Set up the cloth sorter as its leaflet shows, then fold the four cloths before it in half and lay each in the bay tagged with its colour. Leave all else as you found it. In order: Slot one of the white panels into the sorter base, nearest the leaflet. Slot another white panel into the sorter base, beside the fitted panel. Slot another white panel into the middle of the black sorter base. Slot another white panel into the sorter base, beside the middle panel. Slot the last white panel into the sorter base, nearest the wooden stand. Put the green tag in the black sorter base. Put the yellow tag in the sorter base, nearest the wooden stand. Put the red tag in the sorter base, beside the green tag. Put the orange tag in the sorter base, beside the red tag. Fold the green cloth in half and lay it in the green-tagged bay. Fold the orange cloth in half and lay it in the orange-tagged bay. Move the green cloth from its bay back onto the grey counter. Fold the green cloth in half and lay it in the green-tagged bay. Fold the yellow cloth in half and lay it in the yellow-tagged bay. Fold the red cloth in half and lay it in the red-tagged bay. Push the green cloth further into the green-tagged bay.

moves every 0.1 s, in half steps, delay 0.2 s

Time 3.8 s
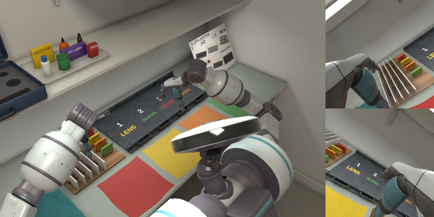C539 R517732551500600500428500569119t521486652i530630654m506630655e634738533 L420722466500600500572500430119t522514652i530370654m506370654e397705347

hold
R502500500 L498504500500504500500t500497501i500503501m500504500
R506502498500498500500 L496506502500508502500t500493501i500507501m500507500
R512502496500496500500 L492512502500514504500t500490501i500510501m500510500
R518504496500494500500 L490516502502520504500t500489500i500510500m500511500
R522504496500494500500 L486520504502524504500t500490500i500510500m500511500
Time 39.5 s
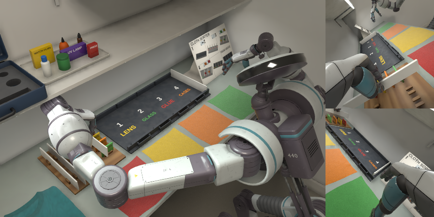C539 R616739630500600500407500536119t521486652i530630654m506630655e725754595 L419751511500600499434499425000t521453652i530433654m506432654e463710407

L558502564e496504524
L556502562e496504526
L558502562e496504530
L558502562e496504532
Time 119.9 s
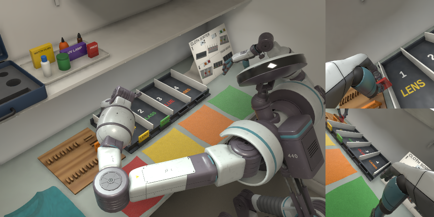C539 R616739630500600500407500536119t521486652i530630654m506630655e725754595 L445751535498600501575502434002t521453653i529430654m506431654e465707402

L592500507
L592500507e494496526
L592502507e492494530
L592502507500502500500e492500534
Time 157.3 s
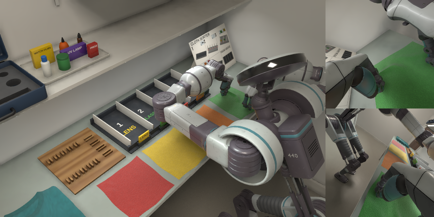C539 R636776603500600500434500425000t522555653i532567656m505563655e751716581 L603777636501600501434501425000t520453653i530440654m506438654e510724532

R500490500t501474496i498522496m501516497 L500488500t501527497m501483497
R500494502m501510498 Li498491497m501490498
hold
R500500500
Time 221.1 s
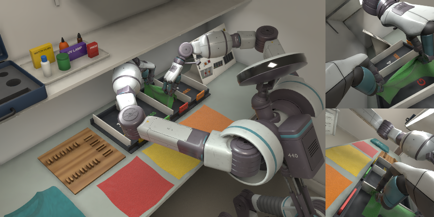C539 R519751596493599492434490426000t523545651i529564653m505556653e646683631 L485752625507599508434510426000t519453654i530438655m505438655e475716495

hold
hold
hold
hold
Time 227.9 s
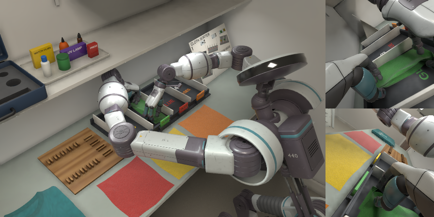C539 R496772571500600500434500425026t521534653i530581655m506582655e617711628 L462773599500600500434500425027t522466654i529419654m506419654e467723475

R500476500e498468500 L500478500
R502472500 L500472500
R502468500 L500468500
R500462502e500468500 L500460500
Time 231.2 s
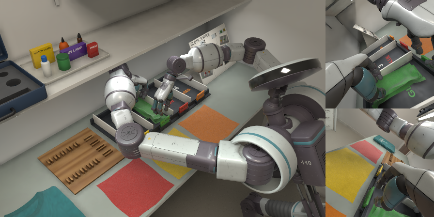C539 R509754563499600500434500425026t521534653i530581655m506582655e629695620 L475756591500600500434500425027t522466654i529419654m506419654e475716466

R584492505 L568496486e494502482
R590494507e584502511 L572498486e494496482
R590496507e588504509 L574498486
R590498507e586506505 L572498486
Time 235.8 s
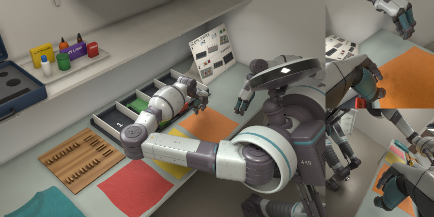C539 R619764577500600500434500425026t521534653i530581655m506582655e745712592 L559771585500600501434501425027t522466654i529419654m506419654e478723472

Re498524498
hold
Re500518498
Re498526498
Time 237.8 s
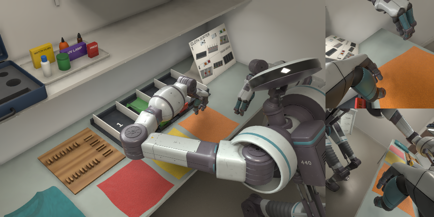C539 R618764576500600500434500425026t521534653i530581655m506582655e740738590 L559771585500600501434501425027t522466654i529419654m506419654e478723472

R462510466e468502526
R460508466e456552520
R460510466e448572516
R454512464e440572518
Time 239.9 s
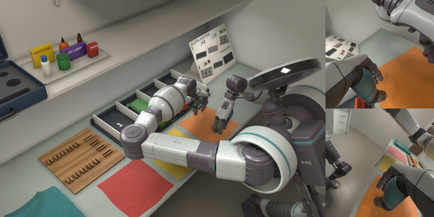C539 R586773547499600499434499425026t521534653i530581655m506582655e697767602 L559771585500600501434501425033t520477654i530423654m506424655e478723472

Li499506499
Lt500501500i499504500
hold
hold
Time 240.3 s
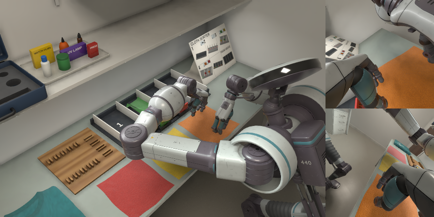C539 R586773547499600499434499425026t521534653i530581655m506582655e697767602 L559772585500600501434501425041t517492653i530430654m506431654e478723472

hold
Rt499489500i500494500m500493501
Rt497479500m499493501
Rt497479500i500494500m499493501
Rt497483499i500494500m500492499
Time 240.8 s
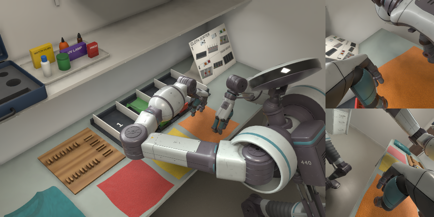C539 R586773547499600499434499425027t521533653i530580655m506581655e697767602 L559772585500600501434501425040t517492653i529432655m506432654e478723472

Ri500494500
Ri500494500
Rt500498500
Rm500499500
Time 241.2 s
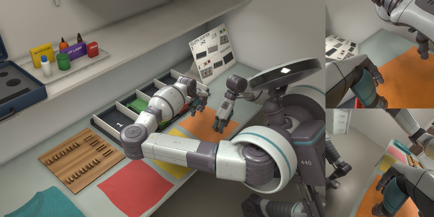C539 R586773547499600499434499425041t518510653i530572655m506570655e697767602 L559772585500600501434501425040t517492653i529432655m506432654e478723472

hold
hold
R500502500 L500504500
R500506498 L500506500
R498510498 L500510500
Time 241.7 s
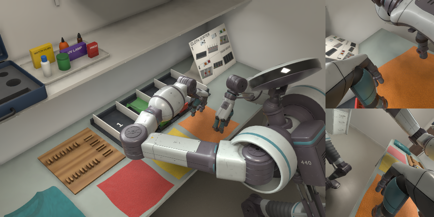C539 R586773547499600499434499425040t517508653i530568655m506568655e697767602 L559772585500600501434501425040t517492653i529432655m506432654e478723472

R498510498 L500514502
R498514498 L502518502
R498516498 L502520502
R498516498 L502518500
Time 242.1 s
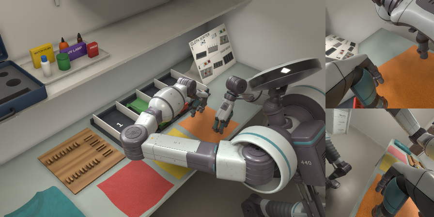C539 R586774547499600499434499425040t517508653i530568655m506568655e697767601 L559773585500600501434501425040t517492653i529432655m506432654e479724472

R498512498 L500516500
R500508500 L500512500
R500506500 L500508500
R500506500
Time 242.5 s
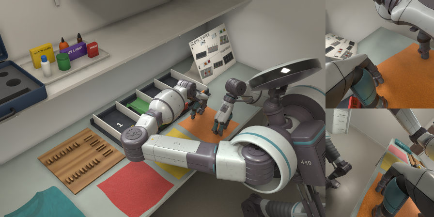C539 R585777546499600499434499425040t517508653i530568655m506568655e698769600 L559777586500600501434501425040t517492653i529432655m506432654e479727472

L500502500
hold
Li501500500
L500502502
L500504502502500498500
R500506502500500500500 L500504500
hold
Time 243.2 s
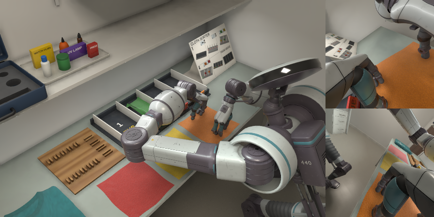C539 R585778546499600499434498425039t517508653i530567655m506568655e698769600 L559778586500600501434501425040t517492653i530432654m506432654e479727472

L500506500
Lt501500501
Lt502497501
Lt504483501
Lt504479500
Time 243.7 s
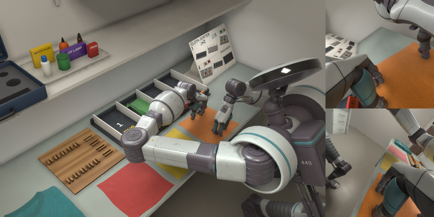C539 R585778546499600498434498425039t517508653i530567654m506568655e698769600 L559778586501600502434502425040t517493653i530432654m506432654e479728472

hold
hold
hold
hold
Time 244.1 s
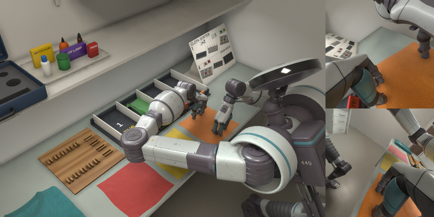C539 R585778546499600498434498425039t517508653i530567654m506568655e698769600 L559778585500600501434501425029t519481654i530432654m506432654e479727472

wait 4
Rt503520500
hold
Rt503519500
R500506500t503518499
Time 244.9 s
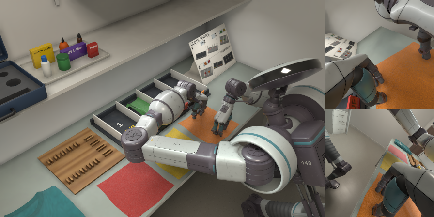C539 R585778546499600498434498425033t518514653i530567654m506568655e698769600 L559778585500600501434501425027t519479654i530432654m506432654e479727472

Rt503518499
Rt503518498
Rt503517497
Rt503514498
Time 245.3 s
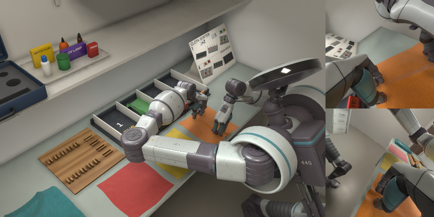C539 R585778546499600499434499425016t521531653i530568655m506568655e698769600 L559778585500600501434501425027t519479654i530432654m506432654e479727472

Rt500501500
Rt499491502
Rt498489502
Rt498491501
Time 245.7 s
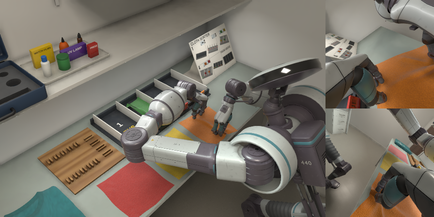C539 R585778546499600499434498425004t523543652i530567654m506568655e698769600 L559778585500600501434501425027t519479654i530432654m506432654e479727472

Rt498490501
Rt498484501
Rt498484501
hold
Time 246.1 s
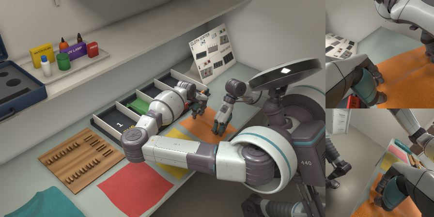C539 R585778546499600499434498425012t521535653i530567654m506568655e698769600 L559778585500600501434501425027t519479654i530432654m506432654e479727472

Rt500493501
Rt501501501
Rt503508501
Rt503509501
Rt503509501 L502506502
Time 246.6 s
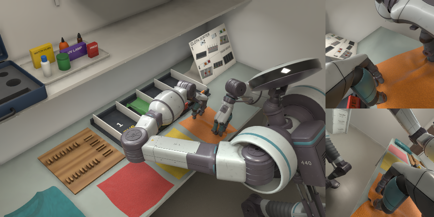C539 R585778546499600499434499425020t521527653i530567654m506568655e698769600 L559778585500600501434501425027t519479654i530432654m506432654e479727472

R500508500498500502500t503510500 L502504502500500498500
Rt503508499
Rt503506499
Rt503503498
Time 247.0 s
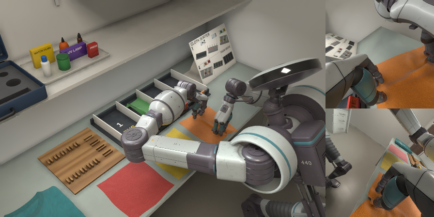C539 R585777547499600500434499425017t521531655i530568655m506568655e698768600 L559778586501600501434501425024t520477654i530432654m506432654e479727472

Rt502501497
Rt502499497 Lt501488500
Rt502501497 Lt501487500
Rt501502498i500502500
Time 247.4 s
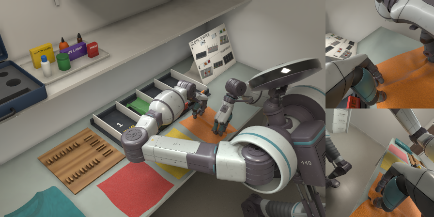C539 R585778547499600500434499425017t522530653i530567655m506568655e698768600 L559778586501600501434501425023t520475654i530432654m506432654e479727472

Rt499501501i500504501
Rt498501502i501506501m500501500
Rm500502500
Ri500503501
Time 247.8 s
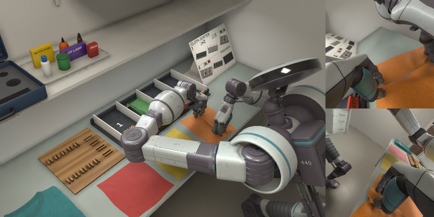C539 R585778546498600499434498425014t523532652i530566654m506568654e698769599 L559778586501600501434501425015t520467654i530432654m506432654e479727472

Rt499502501i500500501m500501500
Ri500499500m500499500
Rt499502501i500499500
Rt498499501
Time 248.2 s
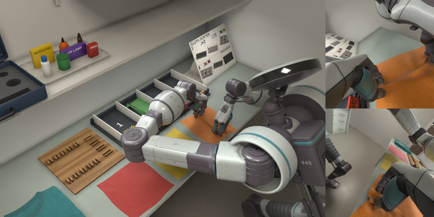C539 R585778546499600499434498425015t522533653i530569655m506569654e698769600 L559778586501600501434501425014t520467654i530432654m506432654e479727472

Rt497495501
Rt497492501
Rt501517497
Rt500518497
hold
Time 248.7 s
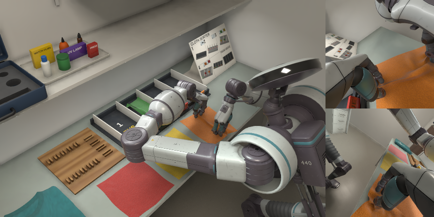C539 R585777546499600499434499425015t522533654i530568655m506568654e698769600 L559778585501600501434501425014t520466654i530432654m506432654e479727472

hold
Rt501509498
Rt501509498
Rt502511497
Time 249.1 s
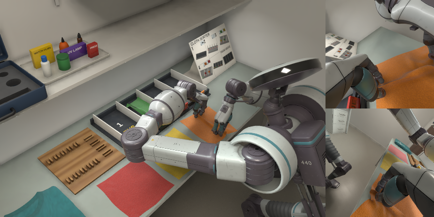C539 R585778546499600499434498425001t521546653i530568654m506568654e698769600 L559778586501600501434501425014t520466654i530432654m506432654e479727472

Rt502512497
Rt502512496
Ri499499500
hold
Ri500499500
Ri500498499
Ri500497499
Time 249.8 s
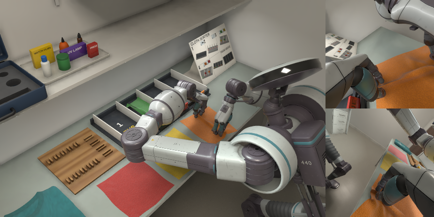C539 R585778546498600498434498425000t521550652i530569655m506569654e699769600 L559778586501600501434501425014t520466654i530432654m506432654e479727472

Rt500497501i500499500m500497500 Lt501491499i499503500m500503500
Rm500495500 Lt501489499i499504500m500505500
Rm500495500 Li500505500
R500506502m500494500 Lt500490499i500505500m500505500
Rt500503499i500497499m500498499 Lt500491499i500504499m500504500
Rt501513496i500490497m501495497 Lt500491499
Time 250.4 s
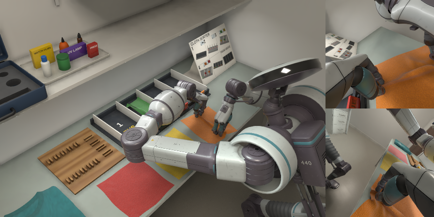C539 R585778546498600498434498425000t521547653i530568655m506566655e698769599 L559778585501600501434501425003t521460654i530436655m506436654e479727472

Rt502523491i499484493m501492495 Lt500495499i500501500m500501500
Rt503526490i499483493m501491495 Lt501486496i500507498m500504498
Lt502476492i499514495m501507497
Lt503468488i499519492m501510495
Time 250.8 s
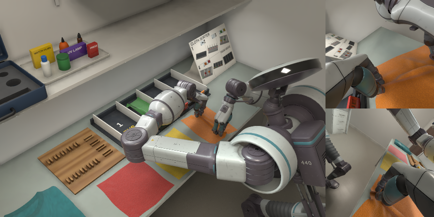C539 R585778546498600498434498425000t522548653i530567655m506565655e698769599 L559778585501600501434501425000t521458655i530437655m506438655e479727472

hold
hold
hold
hold
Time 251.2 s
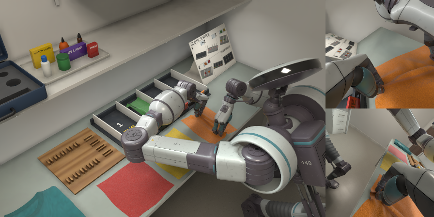C539 R585778546498600499434498425000t522549653i530567655m506565655e698769599 L559778585501600501434501425000t519457654i526439654m505440654e479727472

R502502502 L498500502
R502498504 L496496500
R502492504 L496490498
R502486504 L496484496
R504480504i499482492 L496478496e494482494
R504476506 L494474494502500500500
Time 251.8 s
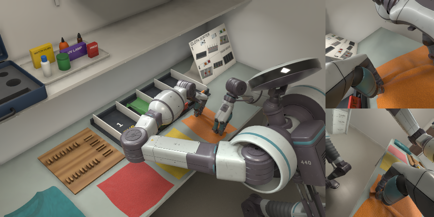C539 R585776547498600498434498425000t522549653i530567655m506564654e698768600 L559777585501600501434502425000t519457654i526439654m505440654e479727471

R504474506 L494472494
R504474506498500500500 L494474494
R506474508 L494474494500500498500
R506474508498500502500 L496474494502500498500
